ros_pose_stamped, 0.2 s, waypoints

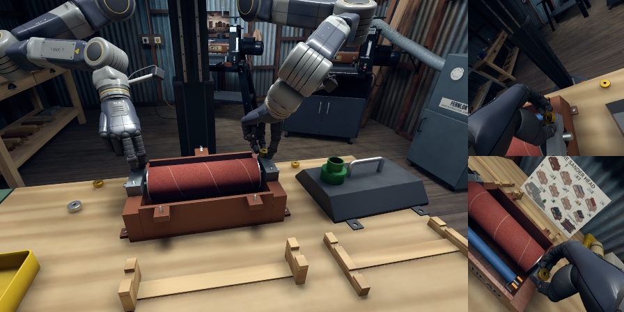R 422 -153 119, 1 1 -100, 97 23 1, 22, tips 15 28 124, 24 64 125, 6 68 126, -10 43 56, -22 42 51. L 426 146 118, 0 0 -100, 95 32 0, 23, tips 16 -28 124, 25 -65 126, 6 -66 125, -10 -43 56, -22 -41 51. Base. Camera 936 -27 397, -86 16 -48, 19 98 0
right_pose: {position: {x: 0.4220, y: -0.1526, z: 0.1191}, orientation: {x: -0.622, y: -0.783, z: -0.007, w: 0.001}}
right_gripper: {position: 0.0224}
right_thumb: {thumb_x: 0.0154, thumb_y: 0.0285, thumb_z: 0.1241}
right_index: {index_x: 0.0239, index_y: 0.0639, index_z: 0.1247}
right_middle: {middle_x: 0.0061, middle_y: 0.0679, middle_z: 0.1264}
right_ring: {ring_x: -0.0105, ring_y: 0.0430, ring_z: 0.0556}
right_little: {little_x: -0.0219, little_y: 0.0416, little_z: 0.0508}
left_pose: {position: {x: 0.4259, y: 0.1464, z: 0.1184}, orientation: {x: -0.582, y: -0.813, z: -0.002, w: 0.002}}
left_gripper: {position: 0.0227}
left_thumb: {thumb_x: 0.0159, thumb_y: -0.0278, thumb_z: 0.1243}
left_index: {index_x: 0.0249, index_y: -0.0650, index_z: 0.1257}
left_middle: {middle_x: 0.0058, middle_y: -0.0660, middle_z: 0.1254}
left_ring: {ring_x: -0.0102, ring_y: -0.0427, ring_z: 0.0560}
left_little: {little_x: -0.0215, little_y: -0.0413, little_z: 0.0511}
base: {forward: 0.0000, left: 0.0000, turn_left: 0.000}

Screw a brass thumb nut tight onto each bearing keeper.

right_pose: {position: {x: 0.4219, y: -0.1533, z: 0.1186}, orientation: {x: -0.619, y: -0.785, z: -0.001, w: -0.001}}
right_gripper: {position: 0.0250}
right_thumb: {thumb_x: 0.0144, thumb_y: 0.0266, thumb_z: 0.1242}
right_index: {index_x: 0.0238, index_y: 0.0648, index_z: 0.1246}
right_middle: {middle_x: 0.0064, middle_y: 0.0694, middle_z: 0.1266}
right_ring: {ring_x: -0.0107, ring_y: 0.0433, ring_z: 0.0554}
right_little: {little_x: -0.0215, little_y: 0.0416, little_z: 0.0507}
left_pose: {position: {x: 0.4260, y: 0.1467, z: 0.1188}, orientation: {x: -0.577, y: -0.817, z: -0.001, w: 0.004}}
left_gripper: {position: 0.0272}
left_thumb: {thumb_x: 0.0151, thumb_y: -0.0256, thumb_z: 0.1243}
left_index: {index_x: 0.0249, index_y: -0.0672, index_z: 0.1258}
left_middle: {middle_x: 0.0058, middle_y: -0.0673, middle_z: 0.1253}
left_ring: {ring_x: -0.0105, ring_y: -0.0417, ring_z: 0.0567}
left_little: {little_x: -0.0211, little_y: -0.0413, little_z: 0.0512}
base: {forward: 0.0006, left: 0.0000, turn_left: 0.000}
